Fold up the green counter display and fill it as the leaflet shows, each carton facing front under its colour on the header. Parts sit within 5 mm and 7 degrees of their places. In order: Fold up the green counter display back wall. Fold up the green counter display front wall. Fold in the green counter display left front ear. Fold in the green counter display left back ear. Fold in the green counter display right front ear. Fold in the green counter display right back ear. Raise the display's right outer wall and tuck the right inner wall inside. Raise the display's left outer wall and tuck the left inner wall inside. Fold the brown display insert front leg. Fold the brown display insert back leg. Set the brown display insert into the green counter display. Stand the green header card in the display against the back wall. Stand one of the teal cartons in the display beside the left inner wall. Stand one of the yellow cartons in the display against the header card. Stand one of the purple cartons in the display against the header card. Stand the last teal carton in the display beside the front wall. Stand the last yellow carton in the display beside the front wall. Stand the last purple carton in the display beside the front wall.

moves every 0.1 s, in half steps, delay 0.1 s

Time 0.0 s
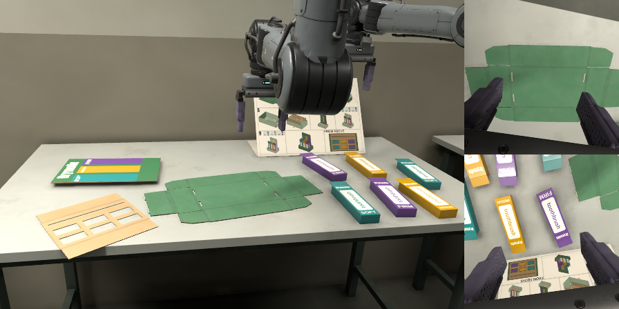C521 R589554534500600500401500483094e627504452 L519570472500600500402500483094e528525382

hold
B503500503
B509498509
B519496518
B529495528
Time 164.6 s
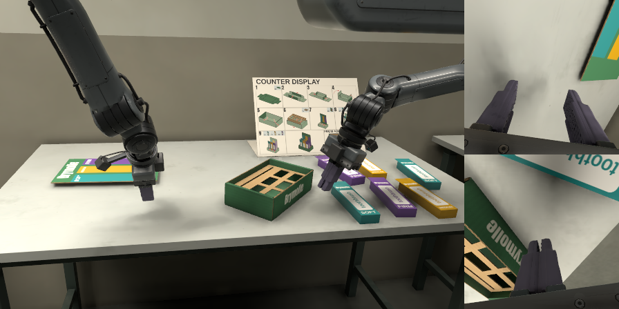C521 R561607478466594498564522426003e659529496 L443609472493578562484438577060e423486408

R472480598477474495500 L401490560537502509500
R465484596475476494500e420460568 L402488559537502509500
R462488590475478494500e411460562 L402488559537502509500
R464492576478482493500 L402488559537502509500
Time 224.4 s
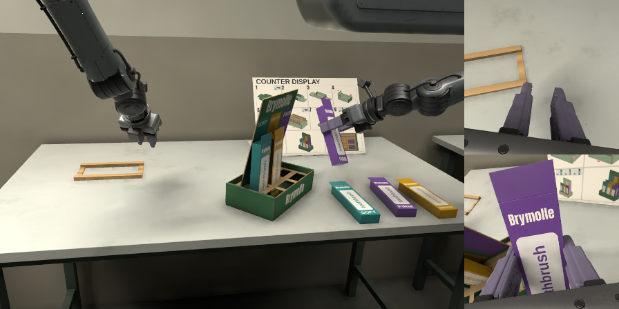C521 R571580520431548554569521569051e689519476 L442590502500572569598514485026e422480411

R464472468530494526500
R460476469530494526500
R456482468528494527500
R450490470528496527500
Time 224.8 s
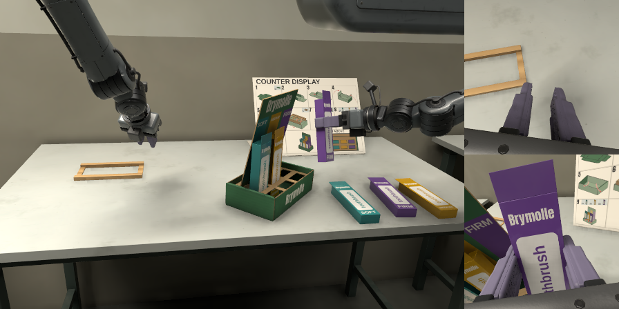C521 R563575513422521558562517577051e683528471 L442590502500572569598514485026e422480412

R443498474528496527500e437556487
R436508477528496527500e423560489
R436514483525496524500
R443516487519498519500
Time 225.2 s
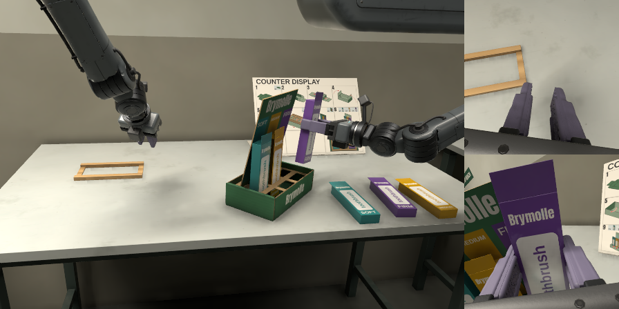C521 R550575507418492557556512582051e667541468 L442590502500572569598514485026e422480412

R462512493513500513500
R483506499506500506500
hold
hold
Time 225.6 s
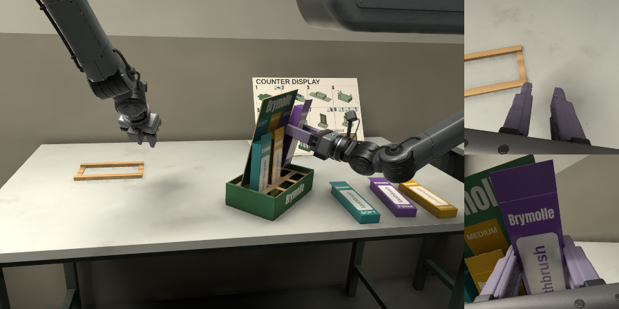C521 R543577506419481556555510583051e660545466 L442590502500572569598514485026e422480412

hold
R502518499
R504534501497500499500
R503532501
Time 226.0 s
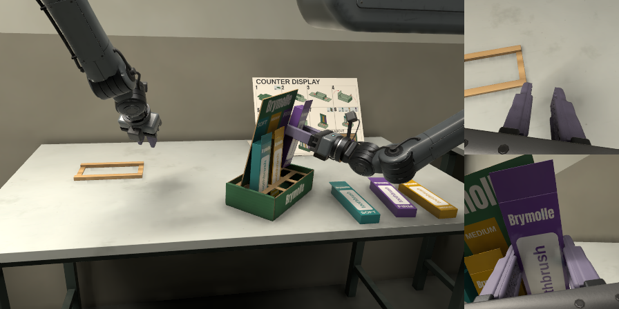C521 R543580506419481556555510583051e659546465 L442590502500572569598514485026e422480412

R501522502
R505514503
R509508503
R501508504500500494500
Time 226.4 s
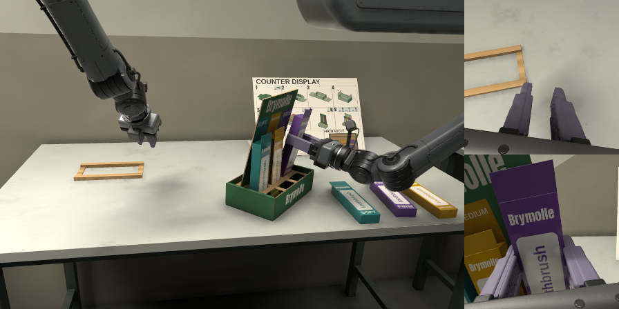C521 R544584506419482556555511583051e658547464 L442590502500572569598514485026e422480412

R489514504499500485500
R480520502497500478500
R477522501498502475500
R485514499499500484500
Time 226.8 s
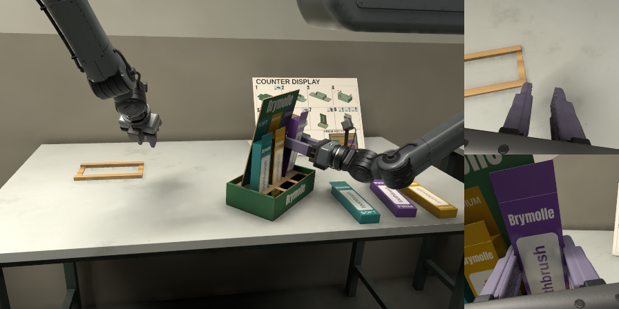C521 R541588507418492556556505583051e657546466 L442590502500572569598514485026e422480412

R493504498
hold
hold
R496516499498500494500
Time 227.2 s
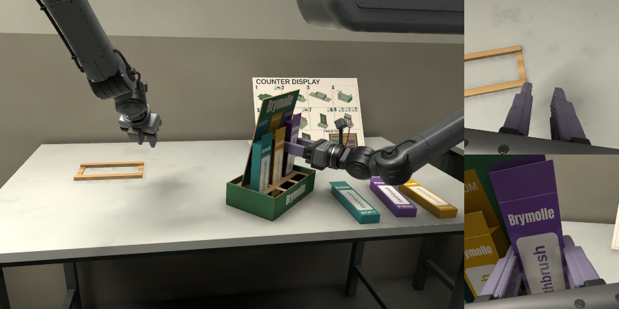C521 R540589507417496556556503583051e657546467 L442590502500572569598514485026e422480412

R489534499499500490500
R491532499
R497524499
R502516499
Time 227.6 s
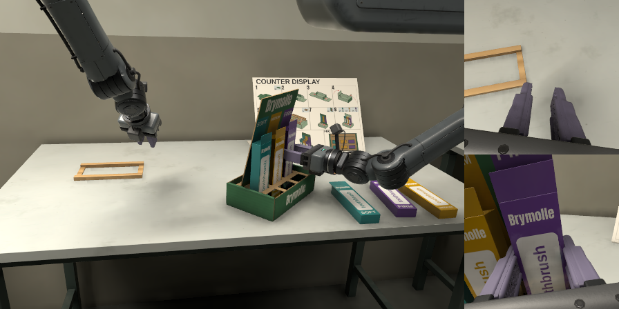C521 R538595507417500556556500583051e654547466 L442590502500572569598514485026e422480412

R500508500500502500510
hold
R500504500
hold
